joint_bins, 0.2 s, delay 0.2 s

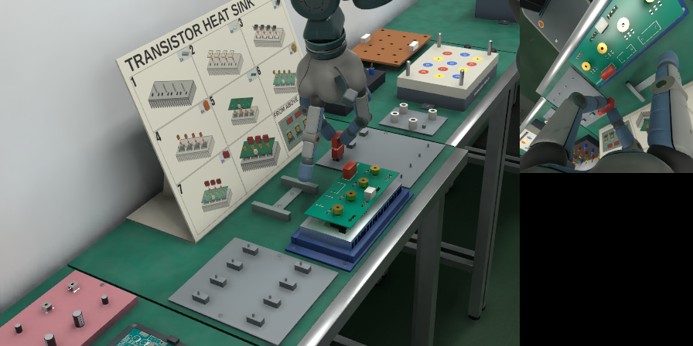R joints 19 -74 20 93 32 74 18, 482 185 107, 2 -21 -98, 99 11 0, 8, tips 0 -13 157, 112 0 148, 0 14 157, -103 0 153. Torso joints 488. Camera -91 1048 659, 56 -65 -51, -78 -62 -6

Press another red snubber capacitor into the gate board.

113 129 137 116 128 133 142 0 128 128 128 128 128 128 128 128 128 128 128 128 128
